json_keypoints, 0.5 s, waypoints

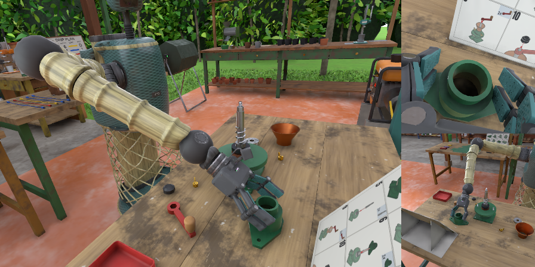R 1025 -326 52, 80 19 -57, 22 -97 -1, 86. Base. Camera 1207 -730 453, -63 66 -41, 74 66 -8
{"arm": {"points": [929.1, -348.1, 120.2, 1013.4, -274.2, 52.2, 1037.0, -377.1, 51.6]}, "base": [0.0, 0.0, 0.000]}

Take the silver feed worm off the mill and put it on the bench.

{"arm": {"points": [892.0, -355.4, 150.7, 976.5, -281.5, 82.8, 1000.1, -384.4, 82.3]}}
